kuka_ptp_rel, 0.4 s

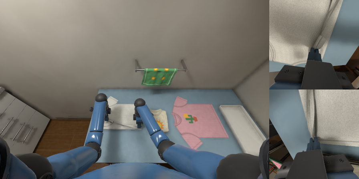R joints -24 13 78 10 -112 -63, 394 -35 30, -38 0 -92, 92 0 -38, 3. L joints 1 10 88 -1 -113 -92, 445 227 53, -24 0 -97, -97 1 24, 4. Torso joints 746. Base. Head 0 52. Camera 106 0 866, 62 0 -78, 0 -100 0

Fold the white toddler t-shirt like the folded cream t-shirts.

R: PTP_REL {A1 0.58, A2 2.36, A3 -4.89, A4 0.97, A5 -0.31, A6 -0.66}
R: GRIP(0.0)
L: PTP_REL {A1 -0.11, A2 9.12, A3 -18.53, A4 -0.10, A5 0.84, A6 0.12}
L: GRIP(0.0)
